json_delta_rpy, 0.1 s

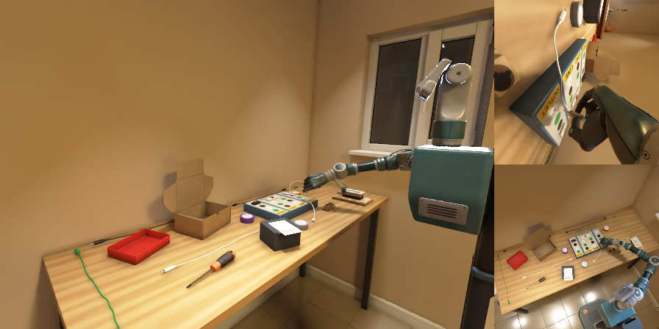R 666 -270 92, 82 -3 -58, 4 100 0, 1, tips 18 37 106, 19 59 108, 6 46 62, -10 44 55, -22 42 51. Base. Camera -18 919 453, 68 -71 -16, -72 -69 2

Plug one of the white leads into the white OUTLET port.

{"arm": {"position": {"x": -0.3, "y": -0.5, "z": -1.9}, "rotation": {"roll": 0.2, "pitch": -2.9, "yaw": 0.0}, "grip": 0.00}}
